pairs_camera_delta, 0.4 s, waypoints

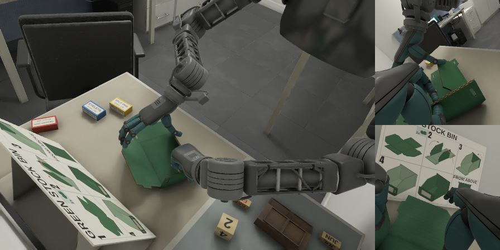R -99 51 780, -13 86 50, -88 14 -46, 96, tips 15 -37 105, 21 129 107, 4 130 108, -13 130 105. L -10 123 742, -24 54 81, 49 78 -38, 0, tips 17 -33 107, 20 -47 104, 6 -45 63, -10 -43 56. Base. Camera 1503, 13 -68 -72

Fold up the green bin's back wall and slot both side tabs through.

R: position x=-17 y=+20 z=+7 rotation rx=+3.8 ry=+4.6 rz=-6.3 thumb thumb_x=-1 thumb_y=+2 thumb_z=+2 index index_x=+0 index_y=+0 index_z=+0 middle middle_x=+0 middle_y=+0 middle_z=-1 ring ring_x=+0 ring_y=-1 ring_z=+0 | L: position x=+0 y=+3 z=+7 rotation rx=+0.1 ry=+0.2 rz=-0.2 thumb thumb_x=+3 thumb_y=-15 thumb_z=-11 index index_x=+4 index_y=+15 index_z=-11 middle middle_x=+0 middle_y=+0 middle_z=+0 ring ring_x=-1 ring_y=+0 ring_z=+0 | base forward=+0 left=+0 turn_left=+0.0
